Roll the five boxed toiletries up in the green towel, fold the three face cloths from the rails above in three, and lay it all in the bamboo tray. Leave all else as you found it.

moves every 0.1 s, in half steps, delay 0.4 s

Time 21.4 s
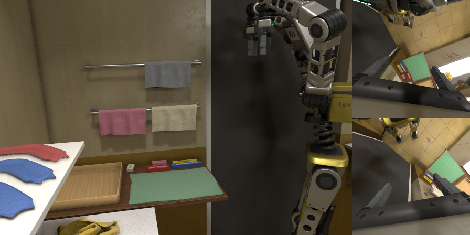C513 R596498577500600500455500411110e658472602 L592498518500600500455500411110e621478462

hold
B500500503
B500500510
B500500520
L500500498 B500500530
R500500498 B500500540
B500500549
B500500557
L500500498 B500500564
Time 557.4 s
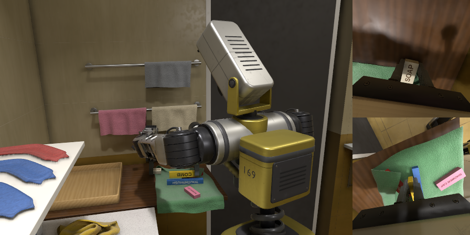C513 R519633523500600500504500400011e591573530 L463641547495600502497498600034e469578475

R500508500
R500506500
hold
hold
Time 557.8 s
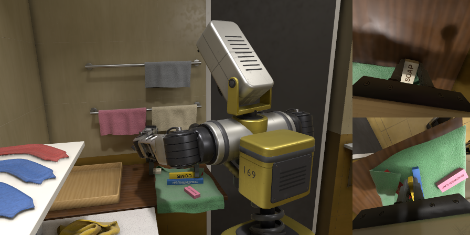C513 R519635523500600500504500400011e591574530 L463641547495600502497498600034e469578475

hold
R500500500501500498510 L500502500500500500515
R500500500501500498505
R500500500500500500500
hold
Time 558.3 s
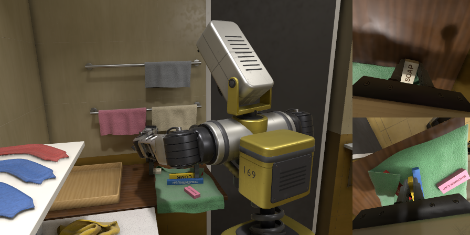C513 R519636523500600500504500400011e591574529 L463641547495600502497498600034e469578475

hold
hold
hold
hold
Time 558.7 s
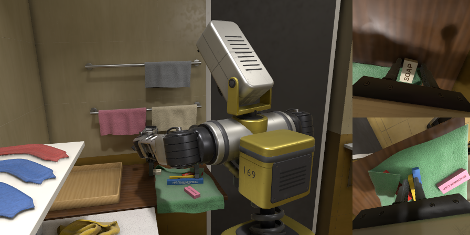C513 R519636523500600500504500400016e591574529 L463641547495600502497498600049e469578475

R500496500
R500490500 L498500499
R500482500 L498500499498498499500
R499480502500498500496 L498500499498498496500
R496482502498496499500 L498498499498500496500
R492488504498492499497 L496500499499500497497
R481490514500484500500 L496500499499500497500
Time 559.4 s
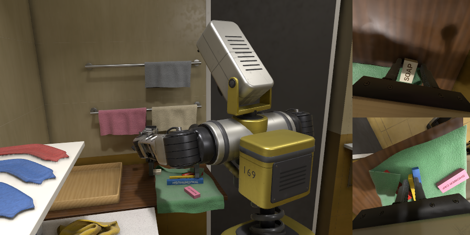C513 R519635523500600500504500400016e591574529 L463641547495600502497498600049e469578475

R470492526500480500500
R460494534500480500500 L497498501499500497500
R458498534500482500497 L497500501
R464498529502486501500 L497500501498500499500
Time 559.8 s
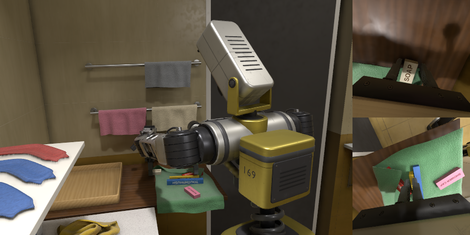C513 R517631524500600500511500401008e589572530 L462641547498600501497499600046e470578475

R474498521502492501500 L500500500498500499500
R485500512
R495500504500498500500
hold
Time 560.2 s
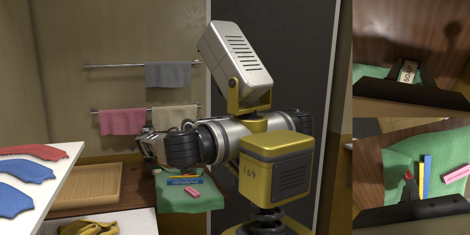C513 R509631531501600499524499403000e581571528 L461641547499600500497500600046e471577476

hold
hold
L498500499500500500495
hold
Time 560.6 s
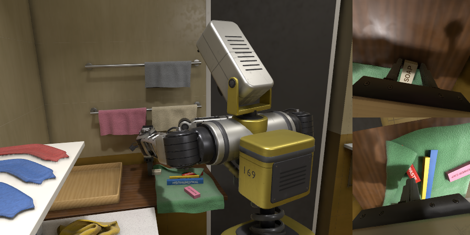C513 R507630532501600500526499403000e579571527 L462641547500600500496500600046e472577476

L500500500500500500495
hold
L502500501500500500495
L500500500
L500500500500500500495
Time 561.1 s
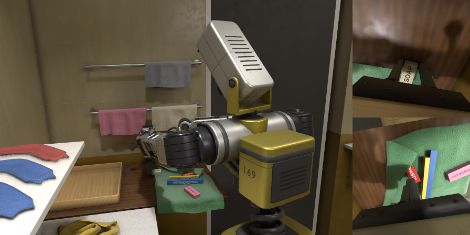C513 R507630532500600500526500403000e579571527 L461641547500600500496500600038e471577476

hold
L500500500500500500495
hold
hold
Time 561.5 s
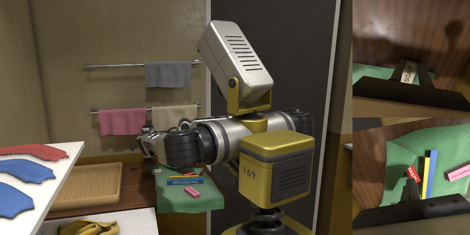C513 R507630532500600500526500403000e579571527 L462641547500600500496500600034e472577476

hold
hold
hold
hold
